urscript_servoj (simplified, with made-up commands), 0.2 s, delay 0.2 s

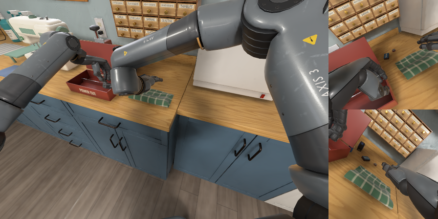R joints 121 31 -111 86 -105 75 -70, 605 1 958, 21 -12 -97, 85 -46 24, 25, tips 61 101 76, 33 138 101, 6 147 107, -21 140 102. L joints 64 51 -39 76 83 -72 8, 712 185 992, -13 -20 -97, -88 48 2, 18, tips 17 -30 123, 25 -64 125, 6 -65 124, -14 -64 121. Torso joints 576. Base. Head -8 45. Camera 131 -11 1333, 70 -10 -71, -14 -99 0
right: servoj([2.1059, 0.5370, -1.9336, 1.5091, -1.8269, 1.3136, -1.2206])
right: rq_move(187)
right: set_thumb([0.061, 0.101, 0.076])
right: set_index([0.033, 0.138, 0.101])
right: set_middle([0.006, 0.147, 0.107])
right: set_ring([-0.021, 0.140, 0.102])
left: servoj([1.1238, 0.8816, -0.6794, 1.3271, 1.4552, -1.2516, 0.1309])
left: rq_move(207)
left: set_thumb([0.017, -0.030, 0.123])
left: set_index([0.025, -0.064, 0.125])
left: set_middle([0.006, -0.065, 0.124])
left: set_ring([-0.014, -0.064, 0.121])
set_torso([0.576])
set_base([0.000, 0.000, 0.0000])
set_head([-0.1401, 0.7841])

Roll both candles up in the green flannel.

right: servoj([2.0842, 0.4556, -1.9615, 1.4965, -1.8878, 1.3300, -1.1336])
right: rq_move(181)
right: set_thumb([0.058, 0.104, 0.074])
right: set_index([0.034, 0.143, 0.097])
right: set_middle([0.006, 0.153, 0.101])
right: set_ring([-0.022, 0.144, 0.097])
left: servoj([1.1235, 0.8813, -0.6788, 1.3245, 1.4564, -1.2514, 0.1283])
left: set_thumb([0.017, -0.029, 0.123])
left: set_index([0.025, -0.064, 0.124])
left: set_middle([0.006, -0.065, 0.125])
set_base([0.000, 0.000, 0.0002])
